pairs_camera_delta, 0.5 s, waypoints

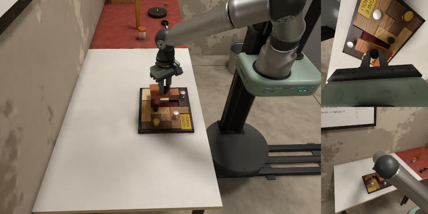R 17 -75 952, 0 70 71, -81 42 -41, 23. Camera 719, 1 -70 -71

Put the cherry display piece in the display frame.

position x=+1 y=+30 z=+18 rotation rx=-0.1 ry=+3.2 rz=+3.1 grip=-11
